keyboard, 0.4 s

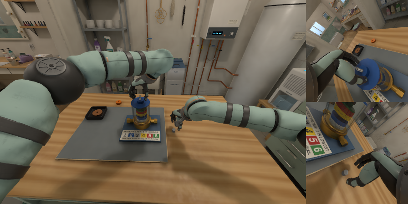R 115 435 401, 0 100 0, -32 0 95, 44, tips 13 11 104, 18 67 105, 3 67 105. L -63 296 443, -1 100 -1, 94 0 -34, 44, tips 12 -11 105, 17 -68 106, 3 -68 106. Base. Head 1 28. Camera 487, 0 59 81, 100 0 0

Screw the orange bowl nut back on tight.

L> d1 r1 q14 x1
